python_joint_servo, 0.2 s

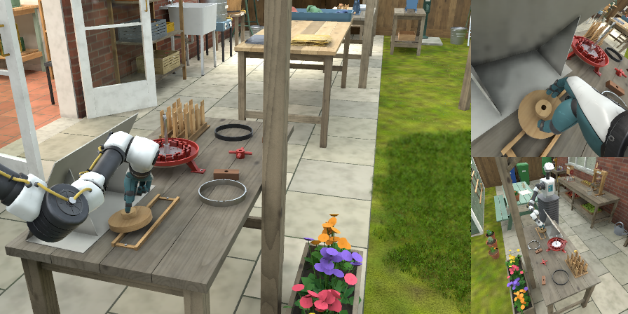R joints 15 43 86 64 -72 -15, 477 -416 836, -13 22 -97, 96 27 -7, 60, tips 15 9 124, 23 84 126, 6 84 125, -10 40 66, -21 40 60. Torso joints 360. Base. Camera -696 -878 1509, 91 11 -40, 12 -99 -1
arm.servo_j([0.255, 0.748, 1.508, 1.119, -1.255, -0.253])
arm.gripper.move(0.060)
arm.move_thumb(0.015, 0.009, 0.124)
arm.move_index(0.023, 0.084, 0.126)
arm.move_middle(0.006, 0.084, 0.125)
arm.move_ring(-0.010, 0.040, 0.066)
arm.move_little(-0.021, 0.040, 0.060)
torso.move(0.360)
base.move(0.000, 0.000, 0.000)

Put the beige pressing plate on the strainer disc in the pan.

arm.servo_j([0.259, 0.739, 1.495, 1.116, -1.255, -0.268])
arm.move_index(0.023, 0.084, 0.125)
arm.move_middle(0.006, 0.085, 0.125)
arm.move_little(-0.021, 0.040, 0.059)
